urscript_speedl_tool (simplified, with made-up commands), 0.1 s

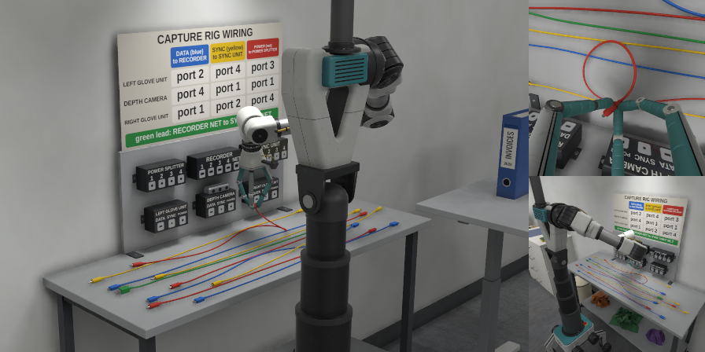R -28 749 2427, 3 97 24, -91 13 -40, 5, tips 0 -13 197, 4 6 195, -5 5 196. Base. Camera 843, 0 26 97, 100 -1 0

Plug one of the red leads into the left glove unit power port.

speedl(in_tool([0.048, 0.221, -0.036, -0.19, -0.07, -0.66]), a=5)
rq_move(242)
set_thumb([0.000, 0.000, 0.000])
set_index([0.000, 0.000, 0.000])
set_middle([0.000, 0.000, 0.000])
set_base([0.000, 0.000, 0.00])
